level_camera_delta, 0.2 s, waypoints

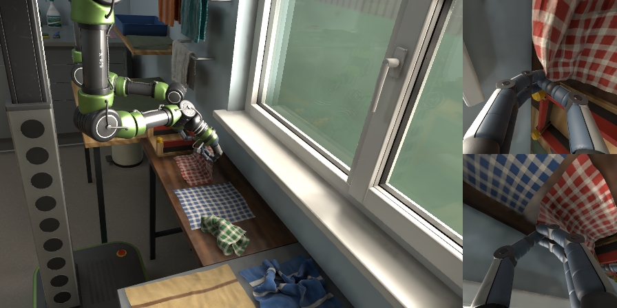R 0 714 1251, 27 93 27, -91 15 40, 0, tips 0 -3 144, 12 3 146, -12 4 146. L -77 715 1434, 63 71 32, -66 70 -27, 0, tips 0 5 144, 12 -1 145, -12 -2 147. Base. Camera 822, 5 48 88, 99 -10 0

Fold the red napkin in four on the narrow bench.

R494526499501500497500t500529480i500477487m500476486 L496525500506500503500t500473482i500521487m500525485 B500500500
